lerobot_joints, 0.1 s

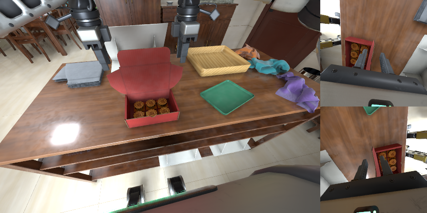R joints 114 31 -106 75 -69 92 -49, 522 -186 234, -1 0 -100, -100 1 1, 36. L joints 99 20 -81 69 -86 104 -41, 527 106 234, -1 0 -100, 100 -1 -1, 37. Torso joints 391. Base. Head -12 50. Camera 115 -15 439, 63 -13 -77, -20 -98 0
{"right_j1.pos": 113.7, "right_j2.pos": 31.1, "right_j3.pos": -106.5, "right_j4.pos": 74.7, "right_j5.pos": -69.4, "right_j6.pos": 92.3, "right_j7.pos": -48.7, "right_grip.pos": 32, "left_j1.pos": 98.7, "left_j2.pos": 20.1, "left_j3.pos": -81.0, "left_j4.pos": 68.8, "left_j5.pos": -86.2, "left_j6.pos": 104.2, "left_j7.pos": -40.5, "left_grip.pos": 34, "t1.pos": 390.9, "forward.pos": 0.0, "left.pos": 0.0, "turn_left.pos": 0.0, "pan.pos": -11.6, "tilt.pos": 50.3}

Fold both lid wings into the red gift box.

{"right_j1.pos": 113.7, "right_j2.pos": 31.2, "right_j3.pos": -106.5, "right_j4.pos": 74.7, "right_j5.pos": -69.5, "right_j6.pos": 92.2, "right_j7.pos": -48.5, "right_grip.pos": 32, "left_j1.pos": 98.7, "left_j2.pos": 20.3, "left_j3.pos": -81.0, "left_j4.pos": 68.9, "left_j5.pos": -86.3, "left_j6.pos": 104.1, "left_j7.pos": -40.6, "left_grip.pos": 34, "t1.pos": 390.8, "forward.pos": 0.1, "left.pos": -0.1, "turn_left.pos": 0.0, "pan.pos": -11.5, "tilt.pos": 50.3}
